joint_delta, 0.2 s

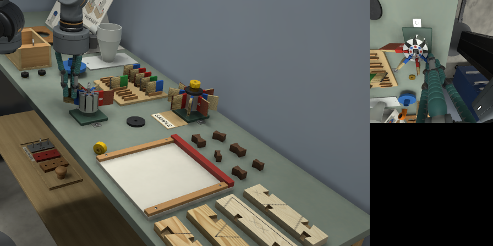R joints -1 38 2 146 -9 37 -1, 375 -115 76, 0 1 -100, -72 -69 0, 14. Torso joints 709. Base. Camera -134 -1292 685, 56 68 -47, 81 -58 12

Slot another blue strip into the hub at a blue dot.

R488517509501501487502495 B500500500
